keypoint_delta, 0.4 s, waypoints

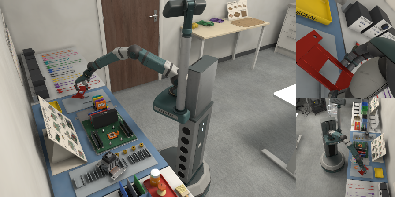R -517 977 1546, 2 100 6, -99 1 17, 50, tips 15 15 124, 24 80 125, 7 80 125. Base. Camera 1064, 0 57 82, 100 1 0

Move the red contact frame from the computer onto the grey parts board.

R517543510486501502516501499t502527494i499486498m499485496 B500500500
